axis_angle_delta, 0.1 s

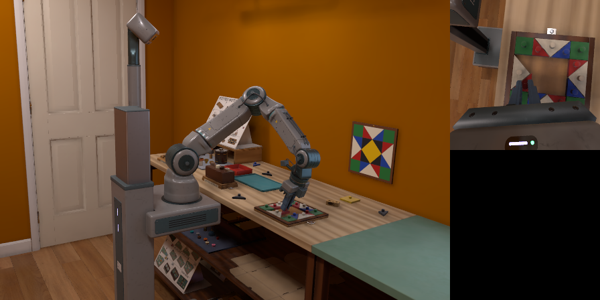R 353 -298 49, -7 39 -92, 98 19 0, 12. Base. Camera -696 -1499 604, 53 82 -21, 85 -53 2

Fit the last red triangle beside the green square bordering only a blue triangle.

position: 0.1 -0.1 -0.3; gripper: 0.0
base: 0.0 0.0 0.0
